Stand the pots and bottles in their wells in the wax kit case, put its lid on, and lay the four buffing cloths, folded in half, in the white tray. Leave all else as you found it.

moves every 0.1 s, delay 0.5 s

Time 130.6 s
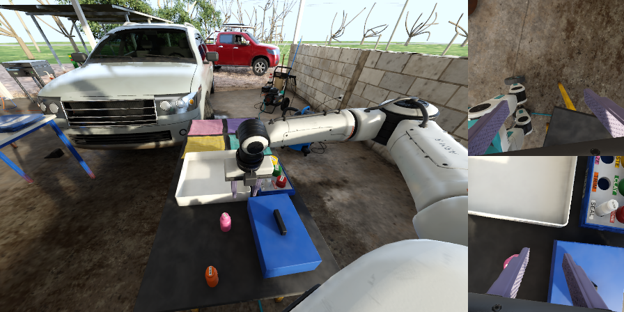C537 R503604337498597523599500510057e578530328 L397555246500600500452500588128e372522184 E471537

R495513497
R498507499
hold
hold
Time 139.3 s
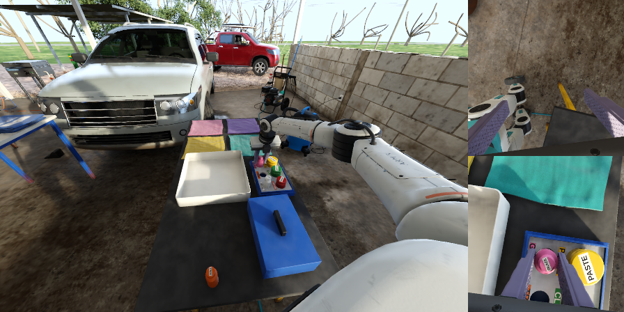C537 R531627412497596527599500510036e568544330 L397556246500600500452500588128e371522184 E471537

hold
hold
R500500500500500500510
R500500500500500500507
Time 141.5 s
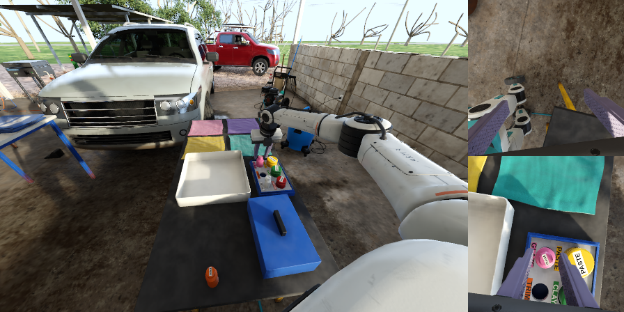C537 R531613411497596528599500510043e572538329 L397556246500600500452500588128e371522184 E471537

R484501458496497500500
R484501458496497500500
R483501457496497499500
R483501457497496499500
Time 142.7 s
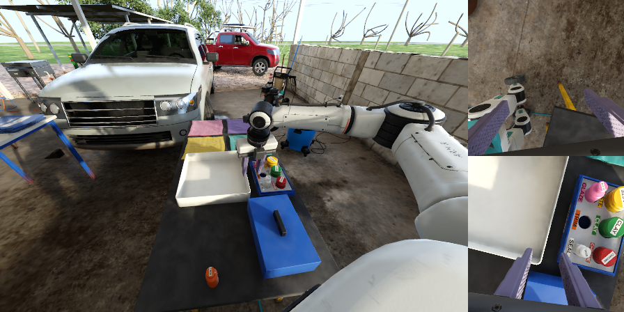C537 R513604362497598517597499522046e585532325 L397556246500600500452500588128e371523184 E471537

R484500458496497499500
R483501458496497499500
R484501457497497499500e479496506
R484500457497497500503 Le500500500
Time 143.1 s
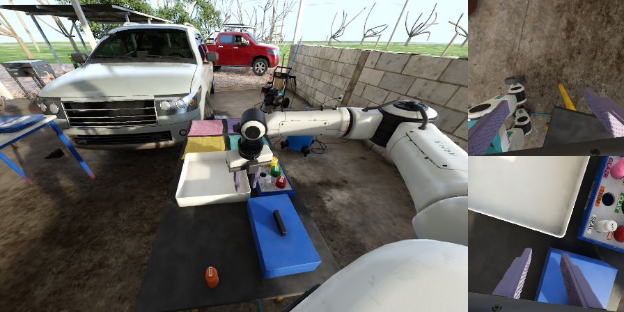C537 R506603343498599513596499527049e582531326 L397556246500600500452500588128e371522184 E471537

R484499457497497500500e476499506
R484500457496497499500
R484501458496496499500
R483501458497496500500
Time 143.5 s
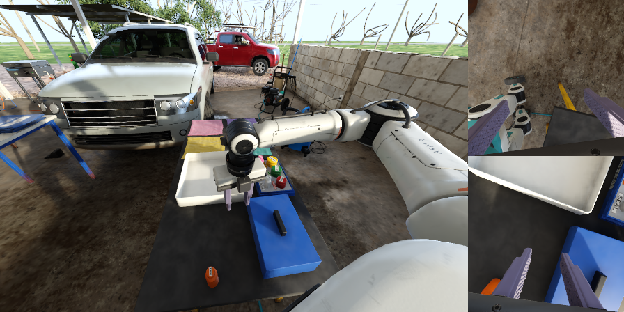C537 R499603324499600508595499532049e574530329 L397555246500600500452500588128e371522184 E471537

R484503458497497500500
R484505463497497499500
R486512474
R488518485
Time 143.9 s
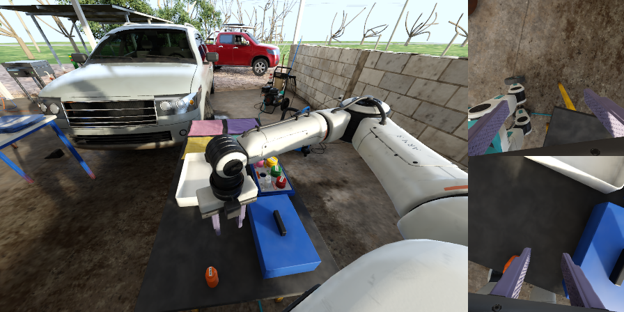C537 R492604305499600504593499537052e561531332 L397556246500600500452500588128e371522184 E471537

R492519492499500501500
R496515497e495505499
R498508499e499500500
R499502500e500501500
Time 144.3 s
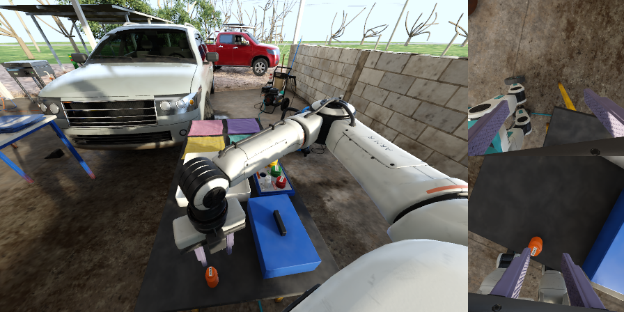C537 R485606290501600501591499540052e546533332 L397556246500600500452500588128e372522184 E471537

hold
hold
R500503500
R500507500
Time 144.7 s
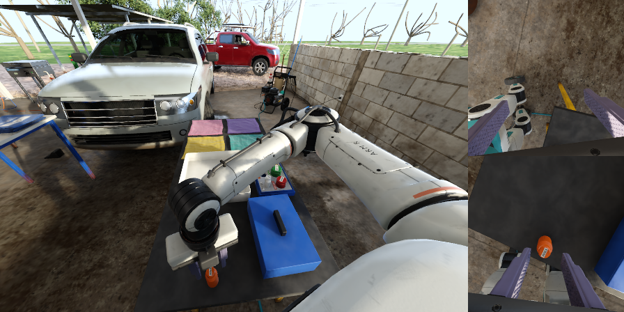C537 R483613288500600500591500540052e543536331 L397556246500600500452500588128e371522184 E471537

R500512500
R499515500500500500497
R499519500
R500521500500500500496
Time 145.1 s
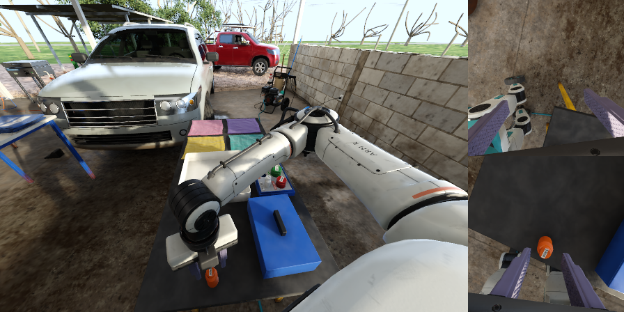C537 R482613288500600500591500540052e543536331 L397556246500600500452500588128e371522184 E471537

R500519500
R499516501
R500512501
R500509500
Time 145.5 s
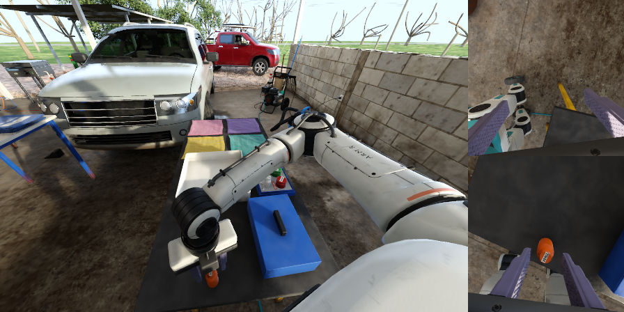C537 R482620288500600500591500540052e542540331 L397556246500600500452500588128e371522184 E471537

hold
hold
R500500500
hold
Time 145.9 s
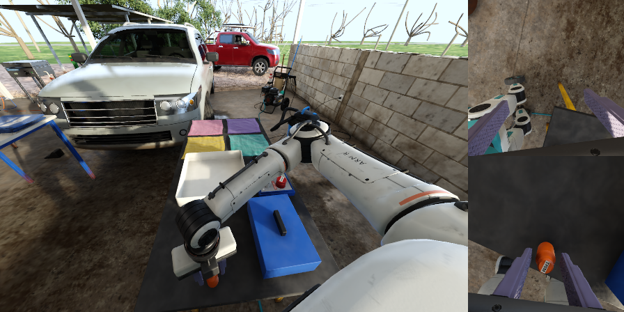C537 R482627288500600500591500540048e542545331 L397556246500600500452500588128e371522184 E471537

R500500500500500500494
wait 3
R500500500500500500494
hold
R500500500500500500494
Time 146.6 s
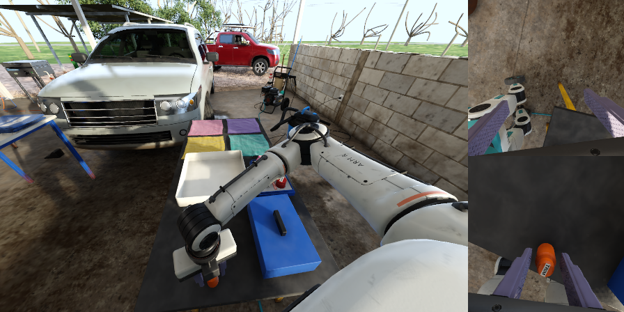C537 R482628288500600500591500540048e542545331 L397556246500600500452500588128e371522184 E471537

hold
R500500500500500500494
hold
R500500500500500500494
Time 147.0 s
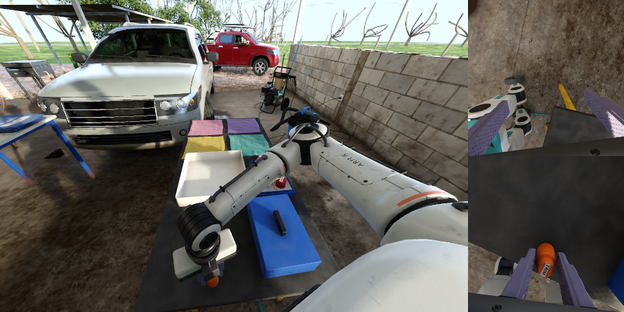C537 R482628288500600500591500540036e542545331 L397556246500600500452500588128e371522184 E471537

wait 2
R500493500
R500486500
R500478500e501485502
R502471501e503482502
R505464503e507479502
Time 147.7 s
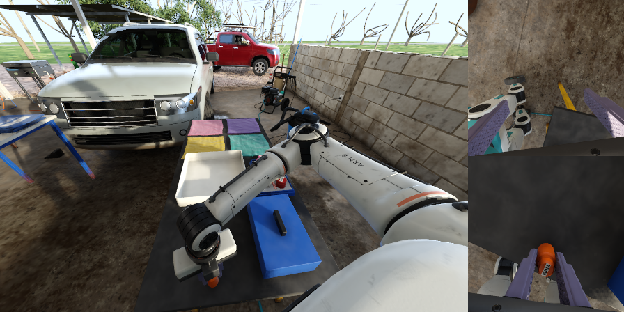C537 R482628288500600500591500540031e542545331 L397556246500600500452500588128e371522184 E471537

R509461505e512477503
R512463509e519477502
R515467514
R516479523500502499500
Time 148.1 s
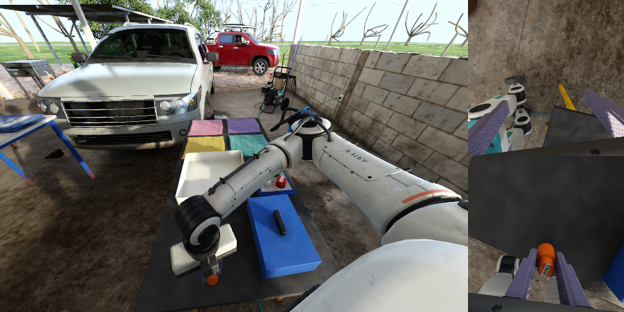C537 R482619288500600500591500540031e543540331 L397556246500600500452500588128e371523184 E471537

R517491533500503499500
R517498538500504500500
R517500540500504500500
R517500541500504500500
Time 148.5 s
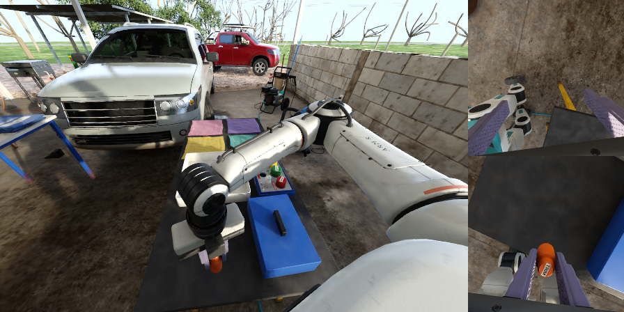C537 R487603292499600500591501540031e551531332 L397556246500600500452500588128e371523184 E471537

R517500541501504500500
R517500541501503499500
R517500540501503499500
R517500540500504500500
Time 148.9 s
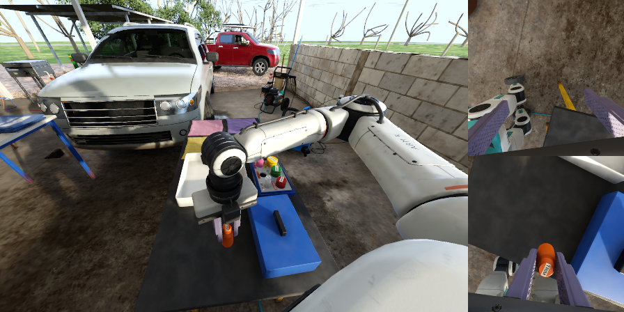C537 R495601308500600499594501535031e566530331 L397556246500600500452500588128e371523184 E471537

R517500541500504500500
R517500541501504500500e513498495
R517499540501504500500e510498496
R517499540501503500500e507499497
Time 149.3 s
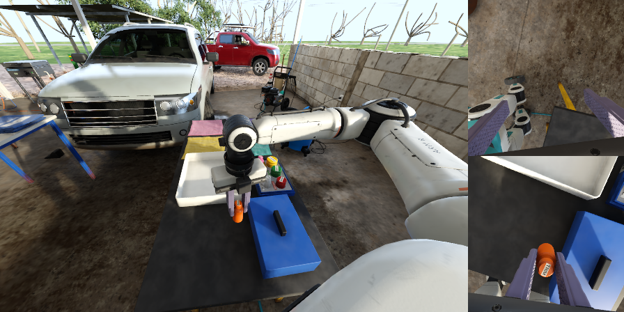C537 R502601326500600499595500530031e577531328 L397556246500600500452500588128e371523184 E471537

R517500540501503500500e502499499
R517500541501504500500
R517500541501504500500
R517500540501504500500
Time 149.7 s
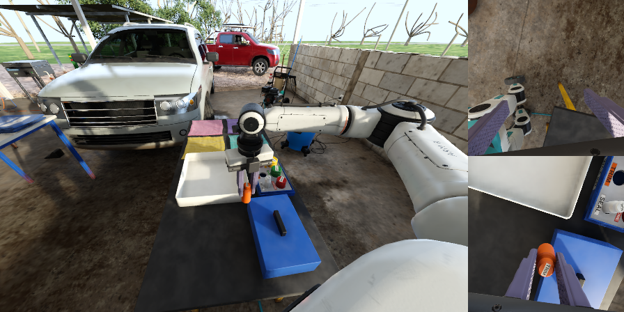C537 R510601344500600499597501525031e583531326 L397556246500600500452500588128e371523184 E471537

R516500540501503499500
R517500541501503499500
R517500541501504500500
R517501539501504500500
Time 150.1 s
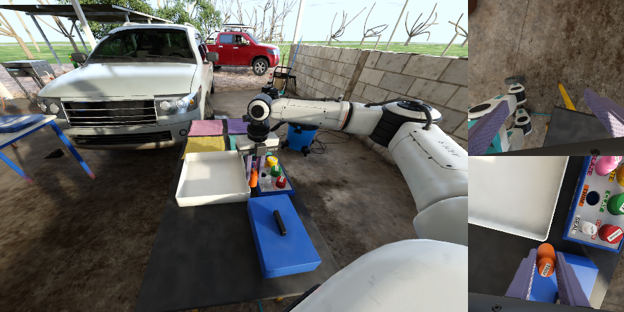C537 R517600362499600499598501519031e584531326 L397556246500600500452500588128e371522184 E471537

R517505536501503500500
R516516527501502500500
R514527518e493508503
R510531510
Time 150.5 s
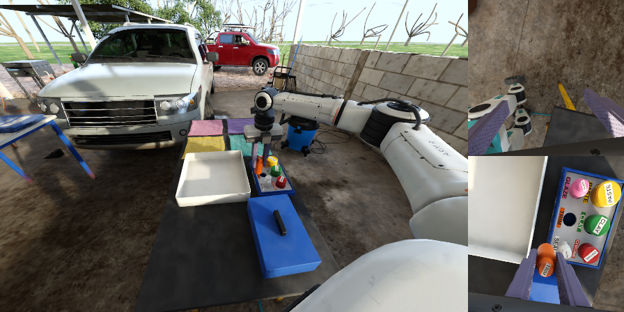C537 R525601379500600499599500514031e579532328 L397556246500600500452500588128e371522184 E471537

R506529505
R502523502
R500517500
R500509500
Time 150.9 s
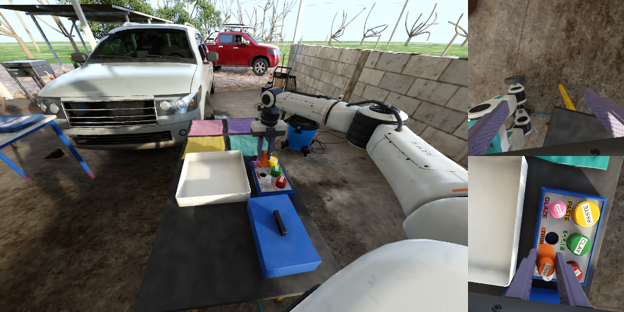C537 R532607392500600499599501511031e573535329 L397556246500600500452500588128e371522184 E471537

R500502500
hold
hold
R500500500
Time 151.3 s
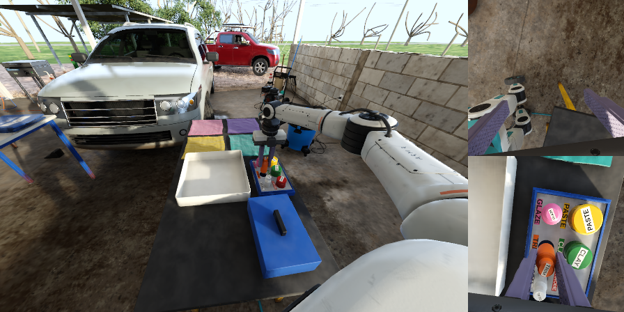C537 R533618393500600500599500511031e572539329 L397556246500600500452500588128e371522184 E471537

R500502500
R500505500
R500506500
R500505500
R500505500
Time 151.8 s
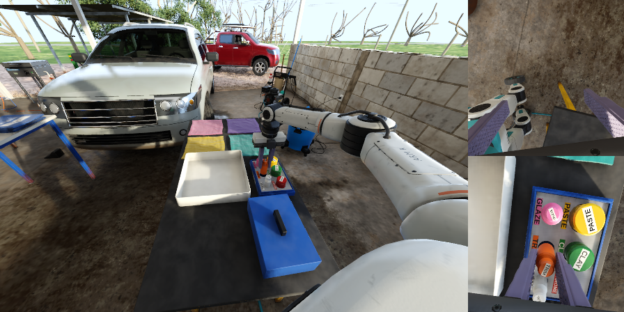C537 R533618393500600500599500511031e572539329 L397556246500600500452500588128e371522184 E471537

R500505500
R500506500
R500506500
R500505500
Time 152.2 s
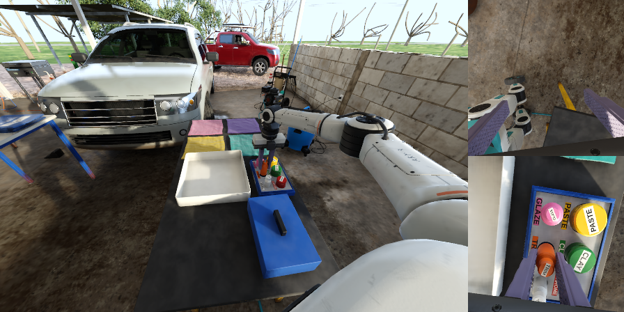C537 R533620393500600500599500511031e572540329 L397556246500600500452500588128e371522184 E471537

R500505500
R500506500
R500506500
R500505500
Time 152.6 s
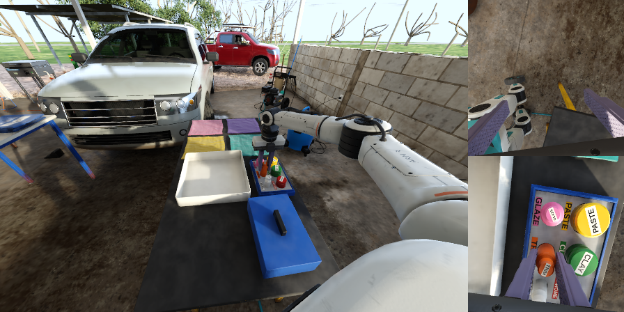C537 R534623393500600500599500511031e572542329 L397556246500600500452500588128e371522184 E471537

R500505500
R500505500
R500500500
hold
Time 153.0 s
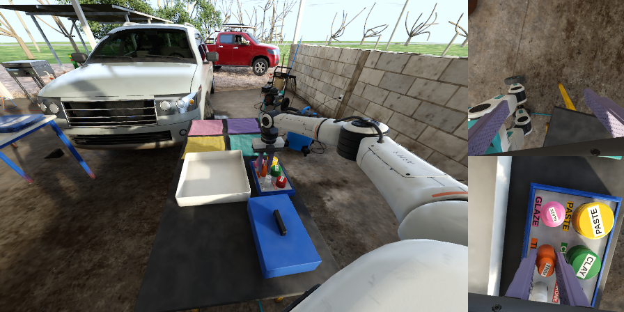C537 R533626393500600500599500511031e571543329 L397556246500600500452500588128e371522184 E471537

hold
hold
hold
hold
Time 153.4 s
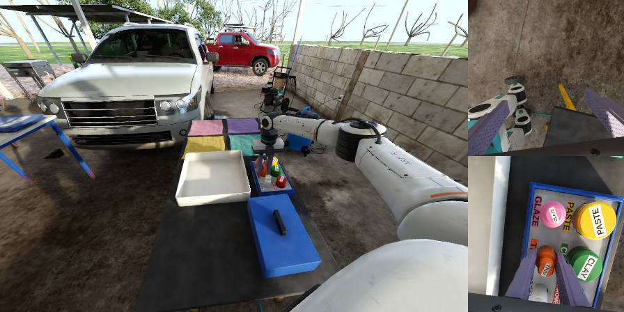C537 R533626393500600500599500511031e571543330 L397556246500600500452500588128e371522184 E471537

R500500500500500500510
R500500500500501500508
hold
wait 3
R500494500
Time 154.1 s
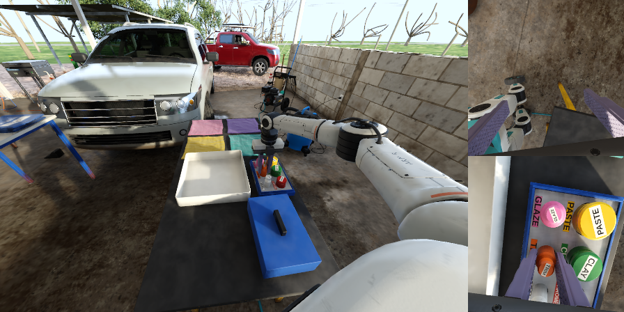C537 R533626393500600500599500511030e571543329 L397556246500600500452500588128e371522184 E471537

R500488500
R500480500
R500475499
R500470495
R501468490
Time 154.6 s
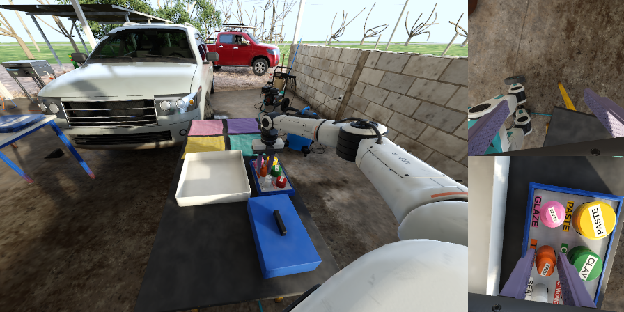C537 R533626393500600500599500510038e571543329 L397556246500600500452500588128e371522184 E471537

R502470482
R502473476
R502477476
R502481479e515490493 Le500500501
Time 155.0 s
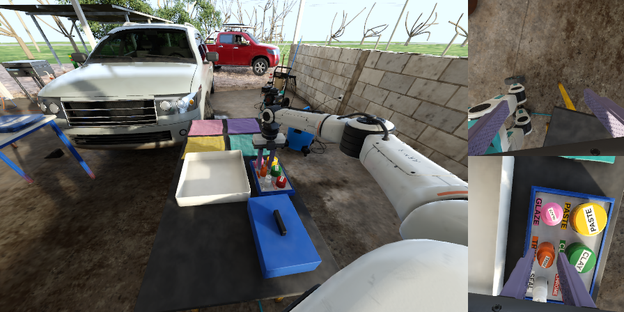C537 R533617392500600500599500510038e574539329 L397556246500600500452500588128e371522184 E471537

R501486484
R501490489
R500495494
R500499498
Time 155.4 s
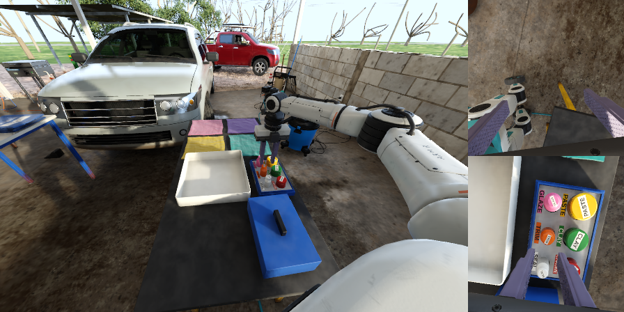C537 R534604384500600501599500510038e584534326 L397556246500600500452500588128e371522184 E471537

hold
hold
R500501494
R500501487
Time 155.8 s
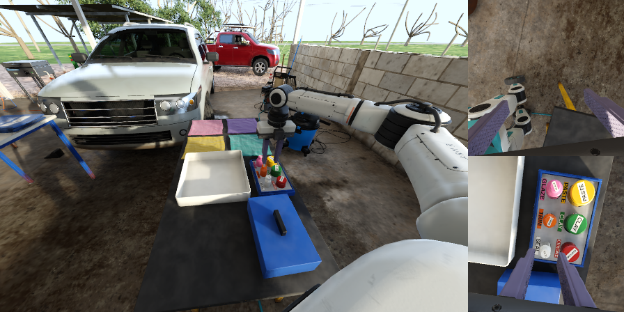C537 R535598378500600501599500510038e588532324 L397556246500600500452500588128e371522184 E471537

R500501481500499500500
R500502475
R500503468
R500503464499499500500
R500502462
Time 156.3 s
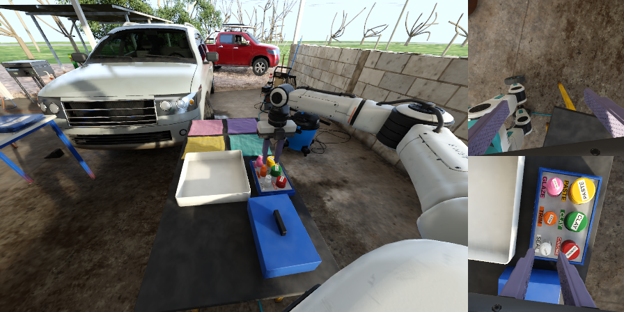C537 R535598376500600500600500510038e589532323 L397556246500600500452500588128e371522184 E471537

R500503462
R500503462
R500503461499499500500
R501503461
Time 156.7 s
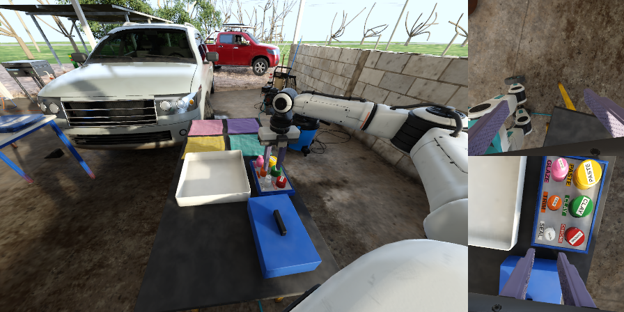C537 R535599364500600501599500511038e597533319 L397556246500600500452500588128e371522184 E471537

R500503462
R500505463e508499492
R500508465499499499500e507499494
R501513472e505502496
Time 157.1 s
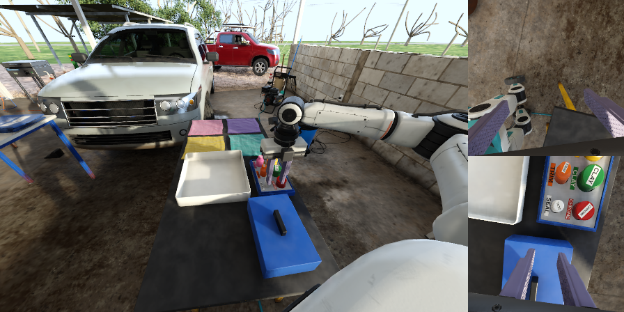C537 R535600347500600500599500512038e603534314 L397556246500600500452500588128e371522184 E471537

R501516479e504504497
R500514486e503503498
R500511491e503502498
R500506495e502501499
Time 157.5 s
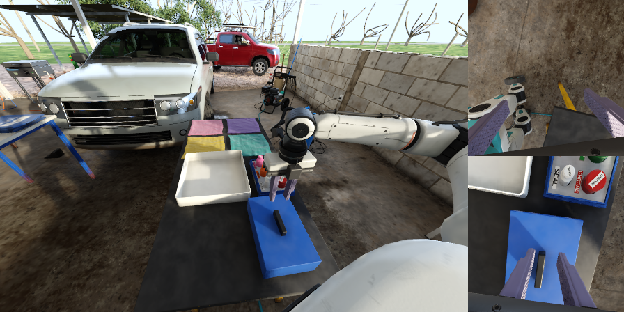C537 R535603330500600500599500513038e607534310 L397556246500600500452500588128e371523184 E471537

Re501499499
hold
hold
R500502500
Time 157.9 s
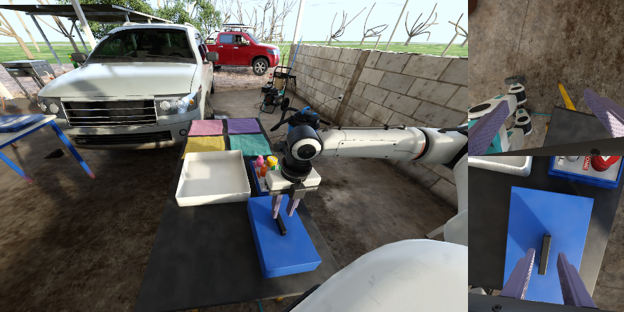C537 R535608322501600500599499513038e608535309 L397556246500600500452500588128e371522184 E471537

R500505501500500500497
R500508501
R500509500
R500511500
R500513501500500501495
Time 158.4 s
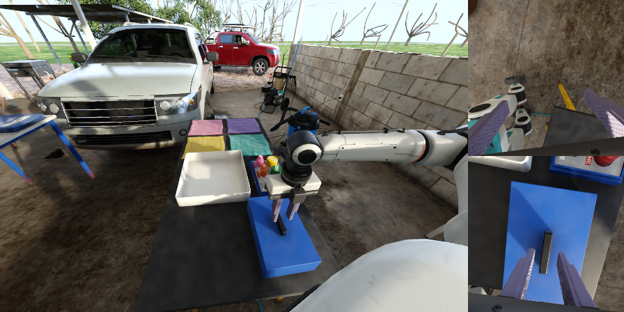C537 R535610321501600500599499513038e608535309 L397556246500600500452500588128e371522184 E471537

R500513500
R500510500
R499507500
R500505500
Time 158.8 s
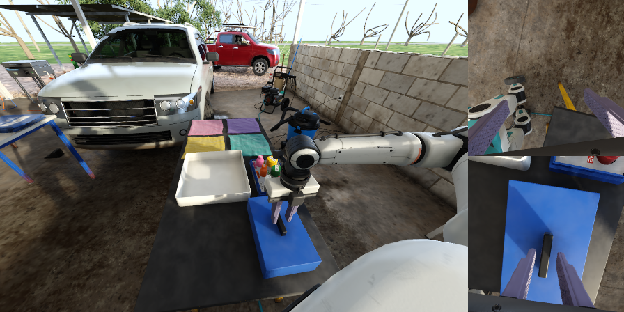C537 R535614321501600500599499513035e608536309 L397556246500600500452500588128e371522184 E471537

R500503500
hold
hold
R500500500501499500469
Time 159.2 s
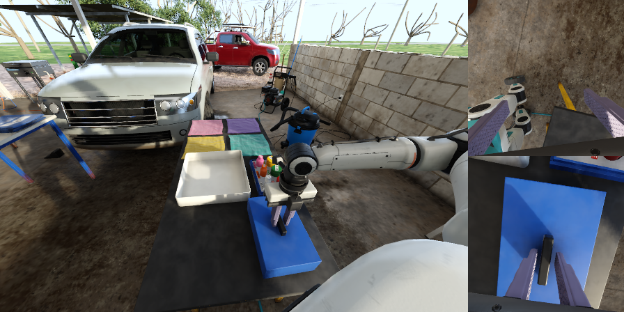C537 R535618322500600499599500513030e608537309 L397556246500600500452500588128e371522184 E471537

hold
R500500500500500500500
hold
hold
hold
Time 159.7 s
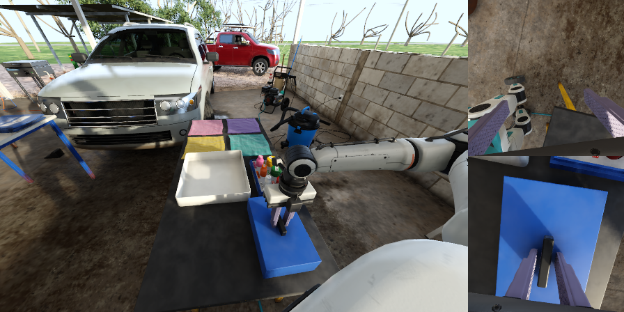C537 R535619322500600500599500514031e608537309 L397556246500600500452500588128e371522184 E471537

hold
hold
R500495500
R500489500
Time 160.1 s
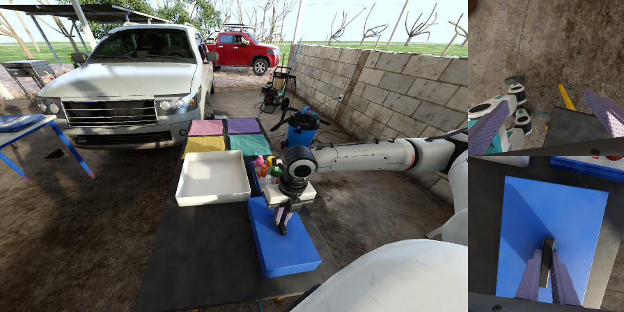C537 R535619322500600500599500514016e608537309 L397556246500600500452500588128e371522184 E471537

R500481500
R500474500
R500469500
R500465501
R499464505
R499467510
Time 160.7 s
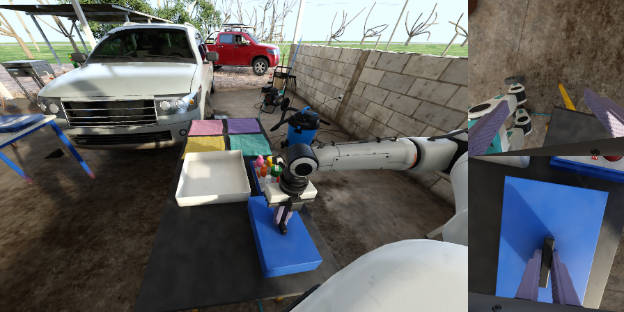C537 R535616321500600500599500514016e609536308 L397556246500600500452500588128e371522184 E471537

R500474517
R501482523e496493503
R502491530500501500500
R504497534
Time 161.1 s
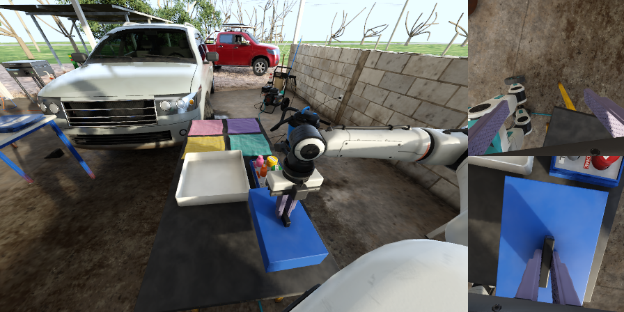C537 R535602322500600500599500514016e609534308 L397556246500600500452500588128e371522184 E471537

R505499535
R505499535501501500500
R504499535
R504499536
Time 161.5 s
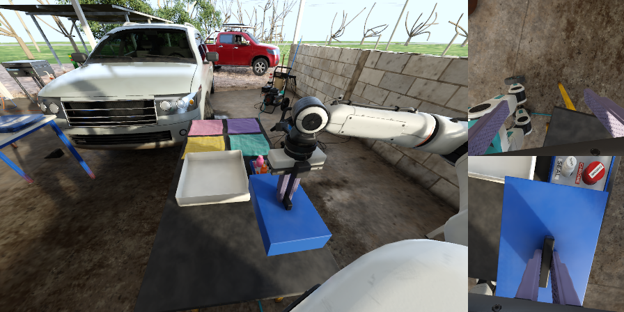C537 R535592330500600500599500514016e607531310 L397555246500600500452500588128e371522184 E471537

R504499536
R504499535501501500500
R504499535
R504499536
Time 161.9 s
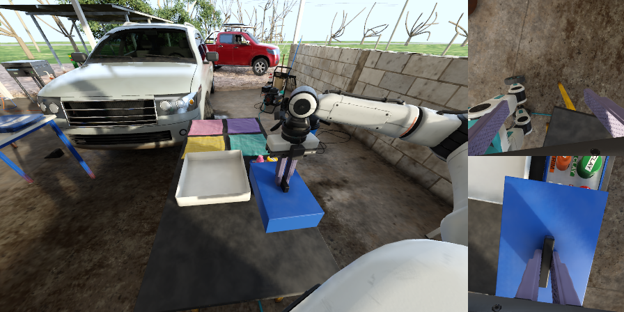C537 R537592346500600499599500513016e604531313 L397555246500600500452500588128e371522184 E471537

R505499536e483494511
R505499535501501500500e483496511
R504498535e481497511
R504500535
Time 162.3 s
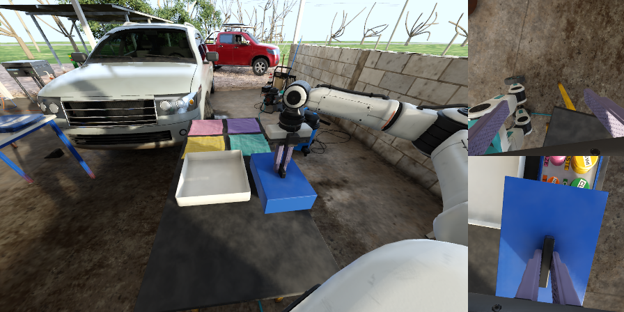C537 R539592361500600499599500512016e598531317 L397555246500600500452500588128e371522184 E471537

R503502534
R502507531501501500500
R501517523
R500526513
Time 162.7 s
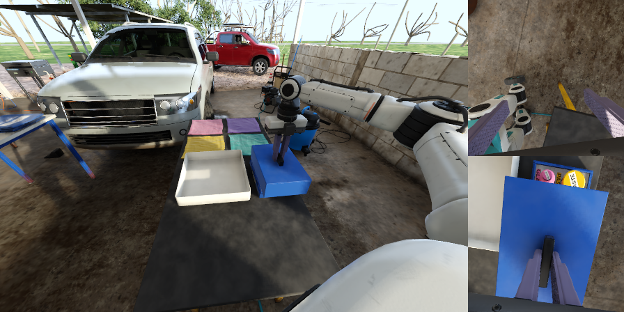C537 R541592377499600499599501511016e590530322 L397555246500600500452500588128e371522184 E471537

R499528506
R499525502
R500518500
R500512499
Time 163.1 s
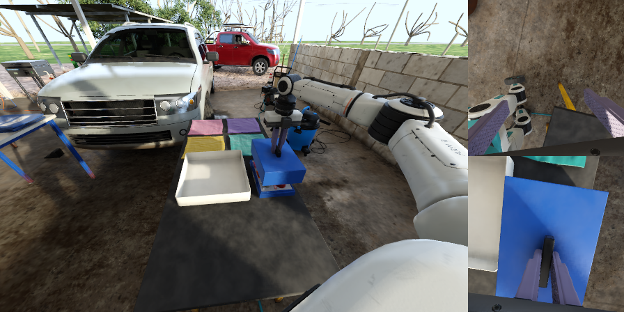C537 R543595391499600499599501510016e580531327 L397555246500600500452500588128e371522184 E471537

R500506499
hold
hold
hold
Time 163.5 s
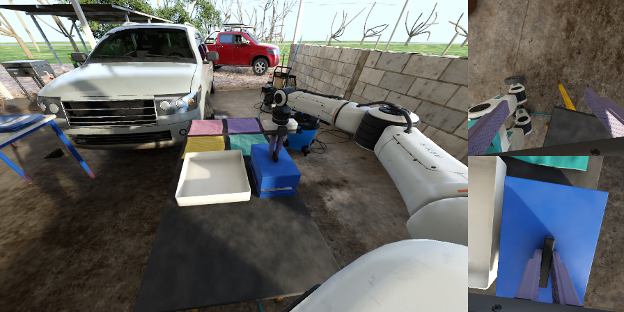C537 R542607394500600500599500510016e578536328 L397555246500600500452500588128e371522184 E471537

hold
hold
R499500500
R499502500500500499500
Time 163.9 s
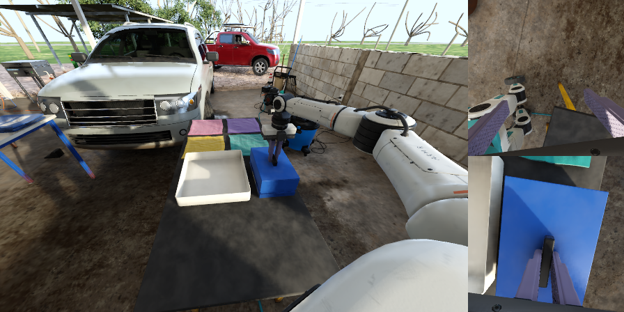C537 R542609394499600500599501510016e578536328 L397555246500600500452500588128e371522184 E471537

R499504500
R500504500
R500503500
R500503500
R500503500
R500503500
R500503500
